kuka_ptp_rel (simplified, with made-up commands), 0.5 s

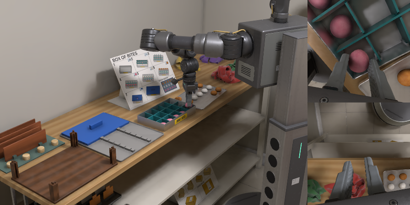R joints 140 42 -121 137 -67 27 142, 381 -280 317, 1 0 -100, -62 78 0, 20. L joints 91 45 -117 133 -69 -18 66, 357 291 60, 0 0 -100, 94 -33 0, 32. Torso joints 755. Camera -1438 1388 991, 82 -41 -41, -45 -89 -1

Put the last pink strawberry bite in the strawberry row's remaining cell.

L: PTP_REL {A1 -1.84, A2 -0.21, A3 -0.17, A4 -1.46, A5 0.78, A6 -1.41, A7 -1.33}
L: GRIP(30.7)
